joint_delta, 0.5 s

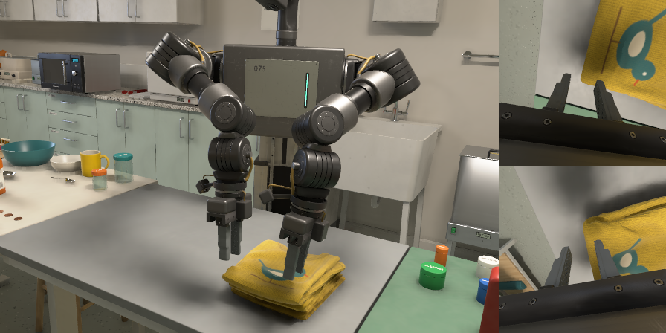R joints 100 -3 -127 72 -52 13 97, 617 -28 882, 15 6 -99, -94 31 -12, 35. L joints 97 6 -125 61 -53 22 -136, 663 113 883, 8 -13 -99, -94 31 -12, 36. Torso joints 733. Base. Camera 1486 173 1318, -95 -18 -27, -20 98 3

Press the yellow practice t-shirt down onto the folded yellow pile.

R522508521543483492524500 L526528517566487480522500 B500500500
